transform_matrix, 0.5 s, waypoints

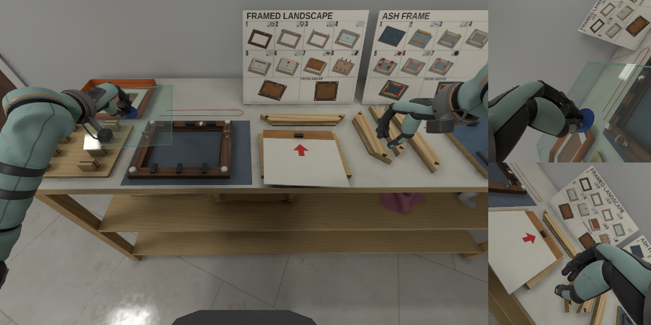R 478 -302 1022, -1 0 -100, 98 19 -1, 16, tips 13 25 104, 18 53 105, 3 54 105. L 604 306 1004, 50 3 -87, -85 23 -48, 6, tips 14 -29 105, 18 -50 105, 3 -46 104. Base. Head 0 41. Camera 160 0 1330, 63 0 -77, 0 -100 0
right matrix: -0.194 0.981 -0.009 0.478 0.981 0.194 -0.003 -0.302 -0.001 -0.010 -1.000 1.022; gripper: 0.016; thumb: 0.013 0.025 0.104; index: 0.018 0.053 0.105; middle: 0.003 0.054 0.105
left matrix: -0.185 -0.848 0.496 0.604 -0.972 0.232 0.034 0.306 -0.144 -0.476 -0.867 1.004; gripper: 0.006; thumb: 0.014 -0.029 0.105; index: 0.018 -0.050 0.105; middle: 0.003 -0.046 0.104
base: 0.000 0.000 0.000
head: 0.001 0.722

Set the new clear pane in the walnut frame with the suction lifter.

right matrix: -0.194 0.981 -0.009 0.478 0.981 0.194 -0.002 -0.303 0.000 -0.009 -1.000 1.022; index: 0.018 0.054 0.105
left matrix: -0.206 -0.916 0.345 0.626 -0.973 0.230 0.030 0.206 -0.107 -0.329 -0.938 0.967; gripper: 0.000; thumb: 0.016 -0.041 0.101; index: 0.017 -0.040 0.101; middle: 0.003 -0.045 0.103
